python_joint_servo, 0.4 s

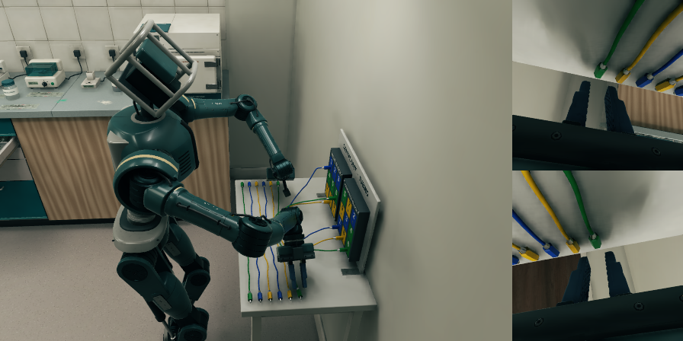R joints 80 31 -112 90 -122 102 -29, 472 -291 42, 7 -70 -71, 100 9 0, 21. L joints 82 27 -116 87 -116 101 -25, 472 276 41, 2 71 -71, -100 2 -1, 21. Torso joints 450. Base. Camera 272 -1084 1016, 6 82 -56, 100 -7 1
right.servo_j([1.398, 0.543, -1.961, 1.572, -2.136, 1.774, -0.506])
right.gripper.move(0.021)
left.servo_j([1.435, 0.464, -2.021, 1.510, -2.030, 1.764, -0.429])
left.gripper.move(0.021)
torso.move(0.450)
base.move(0.000, 0.000, 0.000)

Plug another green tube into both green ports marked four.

right.servo_j([1.378, 0.525, -1.967, 1.538, -2.144, 1.756, -0.508])
left.servo_j([1.419, 0.455, -2.034, 1.503, -2.055, 1.738, -0.439])
